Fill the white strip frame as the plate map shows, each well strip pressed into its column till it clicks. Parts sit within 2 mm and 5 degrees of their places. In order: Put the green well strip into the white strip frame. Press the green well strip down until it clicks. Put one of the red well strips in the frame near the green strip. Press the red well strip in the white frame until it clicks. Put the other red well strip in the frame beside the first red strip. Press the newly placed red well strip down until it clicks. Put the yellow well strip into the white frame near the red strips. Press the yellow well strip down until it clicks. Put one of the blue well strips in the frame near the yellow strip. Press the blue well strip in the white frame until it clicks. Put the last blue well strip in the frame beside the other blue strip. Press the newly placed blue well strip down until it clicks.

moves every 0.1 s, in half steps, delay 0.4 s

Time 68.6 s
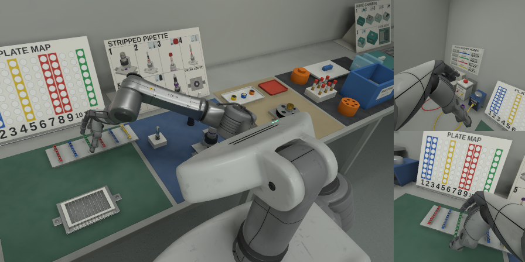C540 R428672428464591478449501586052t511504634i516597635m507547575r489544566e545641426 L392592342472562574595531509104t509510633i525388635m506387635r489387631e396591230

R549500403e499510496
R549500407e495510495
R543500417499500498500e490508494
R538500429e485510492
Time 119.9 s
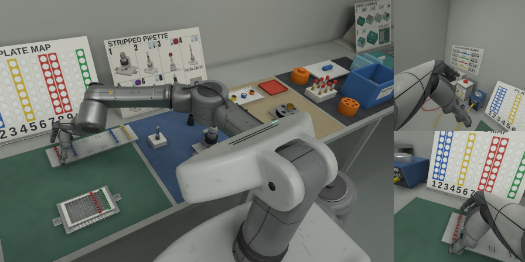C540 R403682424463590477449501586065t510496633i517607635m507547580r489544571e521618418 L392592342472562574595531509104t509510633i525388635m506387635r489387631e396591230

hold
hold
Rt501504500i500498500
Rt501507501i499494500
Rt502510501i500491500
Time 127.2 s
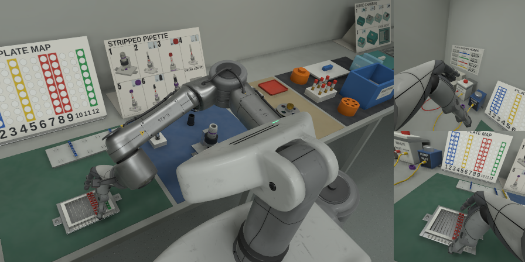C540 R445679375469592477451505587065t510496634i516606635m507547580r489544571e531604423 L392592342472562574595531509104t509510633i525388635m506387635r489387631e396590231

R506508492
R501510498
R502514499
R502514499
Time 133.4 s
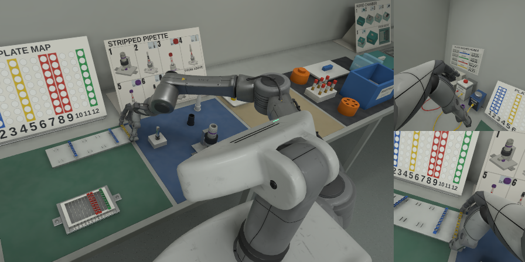C540 R453683457465591479449501586053t511503634i516596635m507547578r489544570e568616434 L392592342472562574595531509104t509510633i525388635m506387635r489387631e396591230

R486460423t500504500m500501499
R482470401
R480482387
R482490385500500500500
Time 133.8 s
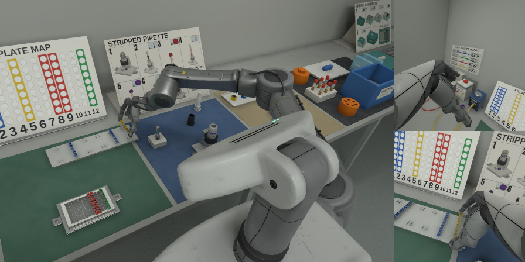C540 R453675454465591479449501586052t511504634i516597635m507547575r489545566e568612434 L392592342472562574595531509104t509510633i525388635m506387635r489387631e396591230

R482496385
R480498385
R479500383e438488486
R480500385499502498500e433490484
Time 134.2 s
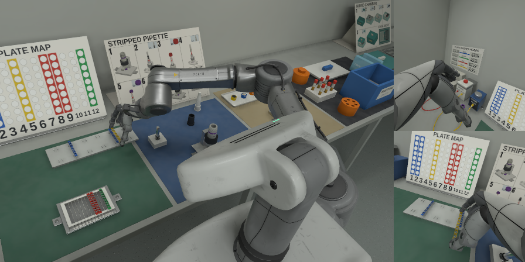C540 R449670434465591479450501586053t511503634i516597635m507548574r489545566e565606433 L392592342472562574595531509104t509510633i525388635m506387635r489387631e396591230

R482500385
R481498383
R482502387t499504500i500495500
R482506393t499504500
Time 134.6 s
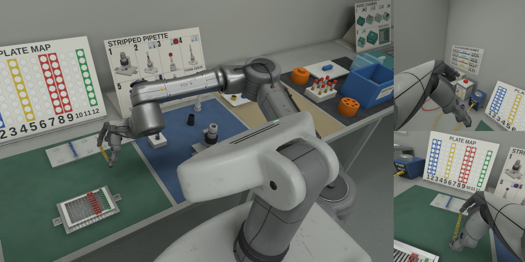C540 R444670410465591479450500586053t511503634i516597635m507548574r489545566e555603432 L392593342472562574595531509104t509510633i525388635m506387635r489387631e396591230

R483512405t499504500
R488522422t499505500
R494528450t499505501
R498530478t499505501
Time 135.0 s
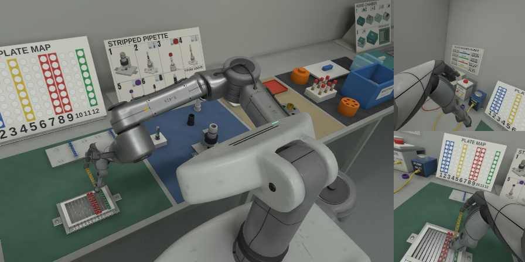C540 R440671387465591479451501587053t511503634i516597635m507548574r489545566e540603427 L392592342472562574595531509104t509510633i525388635m506387635r489387631e396591231

R501526496t499505500
R502520501t499505500i501496501
R504512501t499505500
Rt499505500
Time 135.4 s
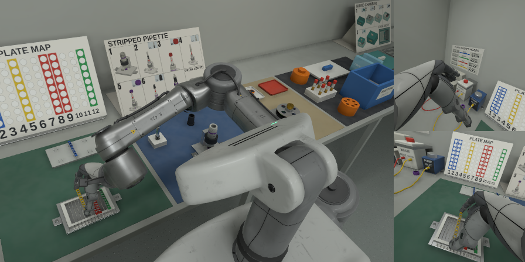C540 R438676373465591479451501587053t511503634i516596635m507548574r489545566e527606421 L391593342472562574595531509104t509510633i525388635m506387635r489387631e396591231

R502500499t499504500
Rt499504500
Rt499504500
Rt499505500
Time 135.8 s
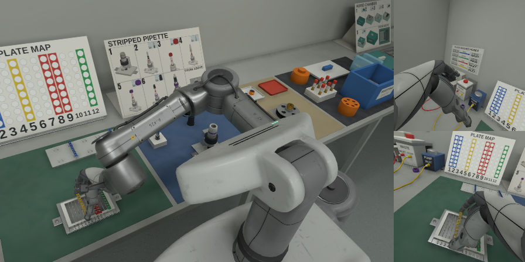C540 R438680373465591479450501587053t511503634i517597636m507548574r489545566e526609421 L392592342472562574595531509104t509510633i525388635m506387635r489387631e396591231

Rt499505500
R502500499500502500500t499505500
R502504499502504499500t499504500
R502506499t500504501
R502506499t500504501
R504506499t500505501
R504506499
R504506499
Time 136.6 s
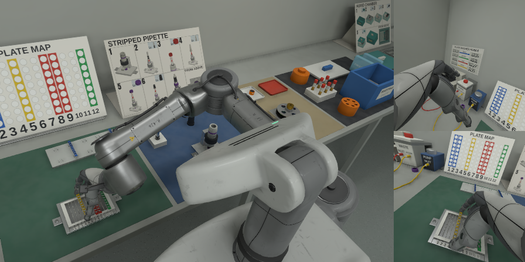C540 R438680373465592480452501588053t511503634i517597636m507548574r489545566e526609420 L392592342472562574595531509104t509510633i525388635m506387635r489387631e396591231

R502506499
R502504499
hold
hold
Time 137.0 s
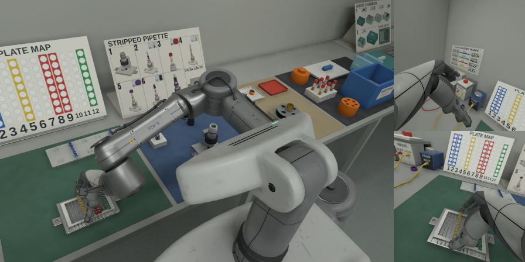C540 R438682373465592480452500588053t511503634i517597636m507548574r489545566e525610420 L392592342472562574595531509104t509510633i525388635m506387635r489387631e396591231

Rt500502500i500498500
Rt500499500i499500500
Ri500501500
Ri500501500
Rt500499500i500501500
Ri500502500
Rt499495500i500506500
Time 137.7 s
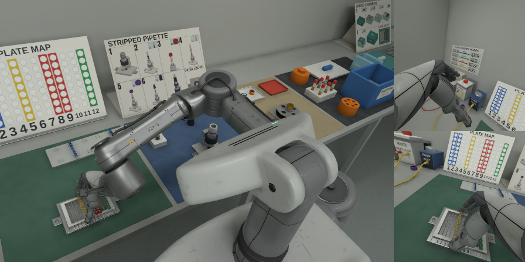C540 R438683373465592480452501588055t511502634i517597636m507548574r489545566e525611420 L392592342472562574595531509104t509510633i525388635m506387635r489387631e396591231

Rt499494500i500507500m500500503r500499503
Rt499496500m500499504r500499504
Rt500499500m500499505r500499504
Ri500501500
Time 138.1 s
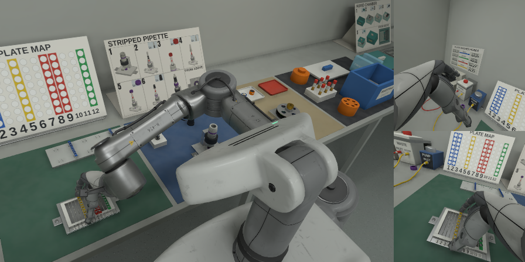C540 R438683373465592480452501588057t510501634i517599636m507548574r489545566e525611420 L392592342472562574595531509104t509510633i525388635m506387635r489387631e396591231

Rr500500502
R502490499r500500501
R502480499499500498500
R508472492498500492500m500500501
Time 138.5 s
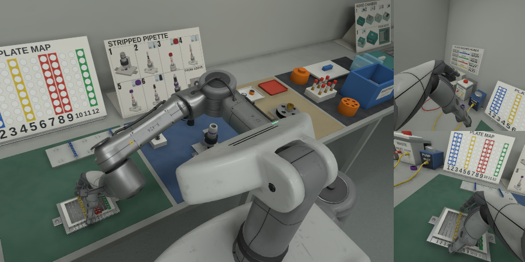C540 R438683373465592480452501588065t510496634i517606636m507547579r489543570e525611420 L392592342472562574595531509104t509510633i525388635m506387635r489387631e396591231

R514474477494498487500
R522480460493498483500
R527488449495498481500
R526492451495498483500
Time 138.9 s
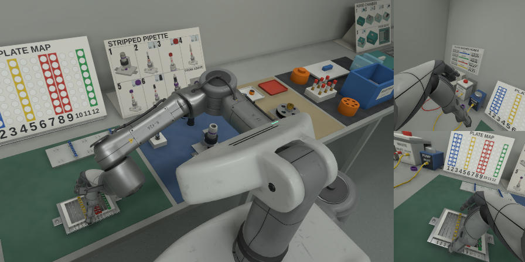C540 R438681373466592480452501588065t510496634i517606636m507547580r489543571e525610420 L392592342472562574595531509104t509510633i525388635m506387635r489387631e396591231

R520498467495498489500
R512504482
R507508494
R504512499
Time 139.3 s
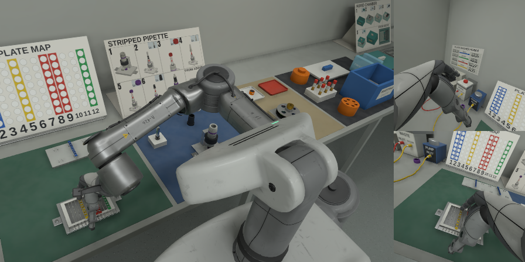C540 R442677365478595476452510587065t510496634i517606636m507547580r489543571e522606418 L392592342472562574595531509104t509510633i525388635m506387635r489387631e396591231

R502514499
R502514499
R502518499499500498500
R502520499
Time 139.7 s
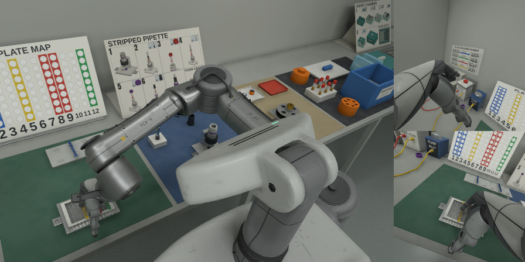C540 R444679362481595474452514586065t510496634i517606636m507547580r489543571e520606417 L392592342472562574595531509104t509510633i525388635m506387635r489387631e396590231

Ri499499500
hold
hold
Ri499499499
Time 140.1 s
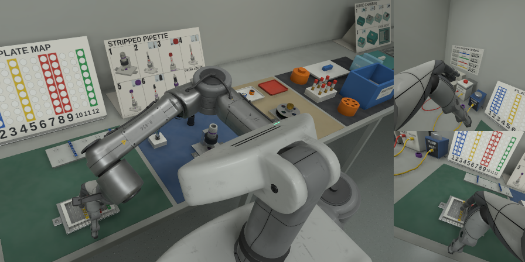C540 R444680362480595476452512587065t510496634i517607636m507547580r489543571e520607416 L392592341472562574595531509104t509510633i525388635m506387635r489387631e396590231

R502508499
R502496499
R502478501i499499500
R503456503
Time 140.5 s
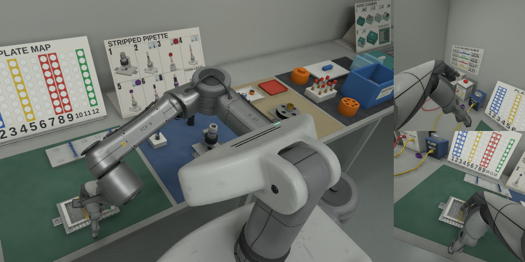C540 R444680362480595477452510587064t510496634i516606636m507547580r489543571e519607416 L392592341472562574595531509104t509510633i525388635m506387635r489387631e396590231

R505448524498500501500i500500501
R504458557501500502500
R502476589501500504500
R502486610500500506500
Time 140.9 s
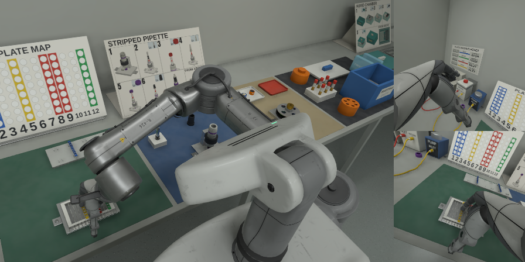C540 R444678362481595475452513587064t510496634i516605635m507547580r489543571e520606416 L391593342472562574595531509104t509510633i525388635m506387635r489387631e396591231

R504494617500500508500
R504496617502500508500
R504498615503500510500
R502498616503500510500
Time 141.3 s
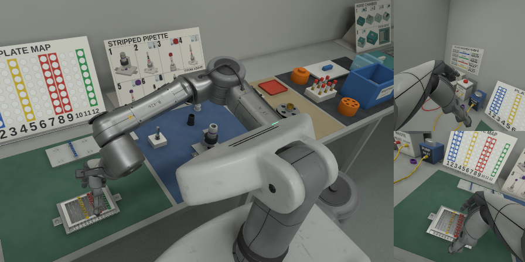C540 R444671375480595475451512587064t510496634i516606636m507547580r489543571e528601421 L392592342472562574595531509104t509510633i525388635m506387635r489387631e396591231

R502500618503500510500
R502500618503500510500
R504498617502500508500
R504498615502500508500
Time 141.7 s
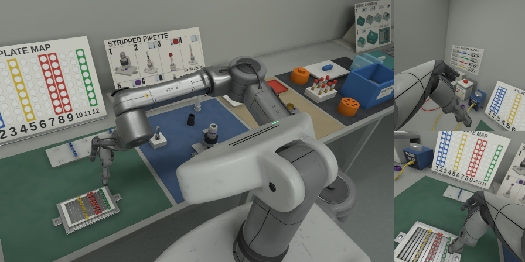C540 R444670399474594476451509586064t510496634i516606636m507547580r489543571e544603428 L392592342472562574595531509104t509510633i525388635m506387635r489387631e396591231

R503500613505500509500
R502506610
R503510597502500508500
R501518579
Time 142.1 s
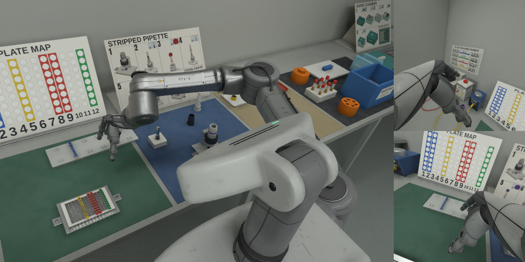C540 R444670424470593477450505586064t510496634i516606636m507547580r489543571e555606432 L392592342472562574595531509104t509510633i525388635m506387635r489387631e396591230

R503524553
R501528525
R502526506
R501520498
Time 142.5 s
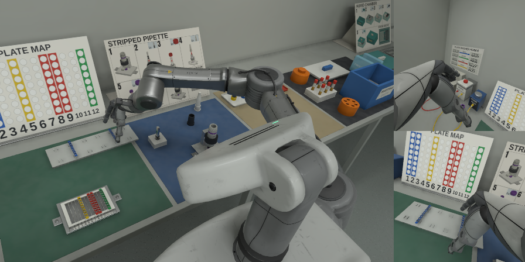C540 R443672445466591478449502586064t510496634i516606636m507547580r489543571e560611433 L392592342472562574595531509104t509510633i525388635m506387635r489387631e396591230

R503510497
hold
R502500499
hold
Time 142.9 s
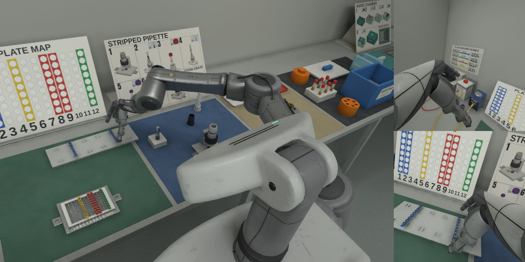C540 R443677451465591478449501586064t510496634i516606636m507547580r489543571e560616433 L392592342472562574595531509104t509510633i525388635m506387635r489387631e396591230

hold
hold
R503508497
R503520497
R501524498
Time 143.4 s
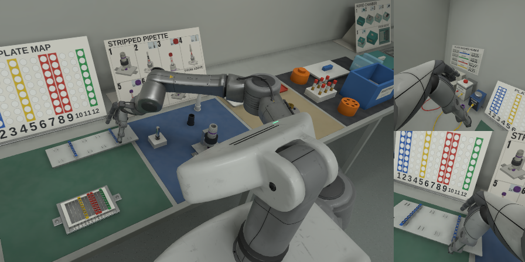C540 R443679451465591478449501586064t510496634i516606636m507547580r489543571e560617433 L392592342472562574595531509104t509510633i525388635m506387635r489387631e396591230

R502520499
R502512499501500502500
R504506499
hold
hold
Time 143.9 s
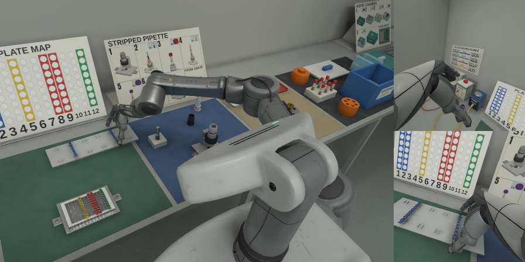C540 R443682451465591478449501586064t510496634i516606636m507547580r489543571e559619433 L392592342472562574595531509104t509510633i525388635m506387635r489387631e396591230

hold
Rt500502500i500498500
Rt501505500i501494500
Rt501508500i500491500
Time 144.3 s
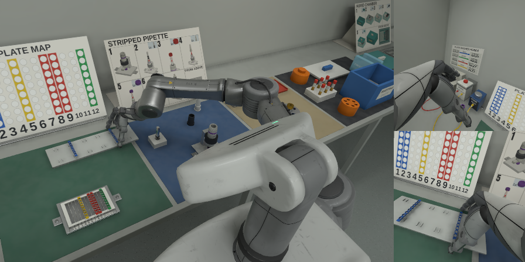C540 R443684450465591479449500586064t510496634i516606636m507547580r489543571e560620433 L392592342472562574595531509104t509510633i525388635m506387635r489387631e396591230

R502498499t501510500i500490500
Rt501508500i500497500
Rt499500500
Rt499501500i500497500m500500497r500500498
Rt499500500i500495500r500500497
R502494499t500503500m500500496r500500497
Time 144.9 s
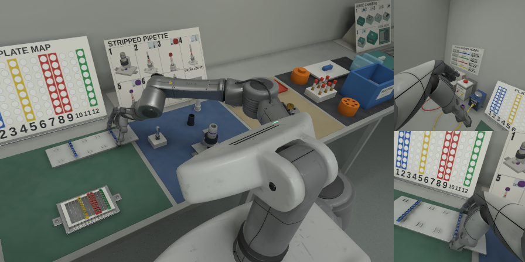C540 R443684451464591479449500586053t511503634i516597636m507547580r489543571e560620433 L392592342472562574595531509104t509510633i525388635m506387635r489387631e396591230

R502486499t500505500m500500497r500500497
R503474497t500506500m500500497r500501498
R502460493t500505500i500496500r500501498
R500452477t500504500
